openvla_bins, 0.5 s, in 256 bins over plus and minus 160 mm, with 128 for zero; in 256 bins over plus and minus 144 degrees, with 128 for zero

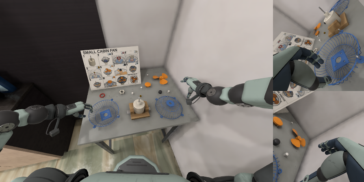R 287 -14 533, 7 32 94, -15 -93 33, 81, tips 13 -10 103, 18 89 104, 3 89 105, -11 90 102. L -277 126 514, 17 52 84, -72 65 -26, 30, tips 13 -18 104, 20 -61 105, 5 -60 105, -8 -34 56. Base. Camera 561, 0 -66 -75

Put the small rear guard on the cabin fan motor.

128 128 128 128 128 128 255 128 128 128 128 128 128 128 128 128 128 128 128 127 150 128 128 128 128 95 128 128 128 128 128 128 128 128 128 128 128 128 128 128 128
